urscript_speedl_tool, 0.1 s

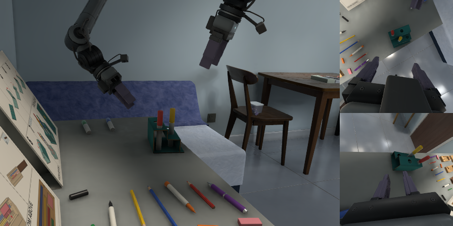R -121 249 1016, 70 64 -31, 16 -57 -81, 36. L 117 84 868, -30 95 10, 34 0 94, 94. Base. Camera 362, 2 26 96, 100 -6 0

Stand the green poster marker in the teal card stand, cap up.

speedl(in_tool([-0.056, -0.133, -0.114, 0.64, -0.26, -1.54]), a=5) # right
rq_move(157) # right
speedl(in_tool([0.000, 0.000, 0.000, 0.00, 0.00, 0.00]), a=5) # left
rq_move(1) # left
set_base([0.000, 0.000, 0.00])
